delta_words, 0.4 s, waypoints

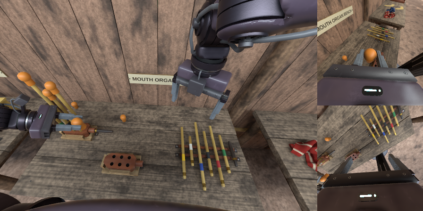R 101 278 240, -1 100 -2, 83 0 -55, 110. L -307 407 263, 85 47 24, 27 0 -96, 36. Base. Camera 733, 0 76 65, 100 0 0

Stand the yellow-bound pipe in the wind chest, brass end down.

R left 3 down 21 away 10 tipnear 2 cw 28 L away 1 close 36 B500500500
